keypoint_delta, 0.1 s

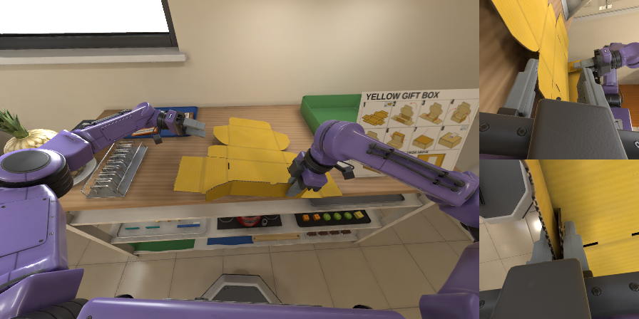R 157 426 260, -26 97 0, 0 0 100, 14. L -142 375 488, 96 24 -12, 17 -89 -41, 49. Base. Head 2 48. Camera 498, 0 74 67, 100 0 0

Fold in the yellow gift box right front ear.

R500500500499500507499500493 L498525500501461522510479501 B500500500
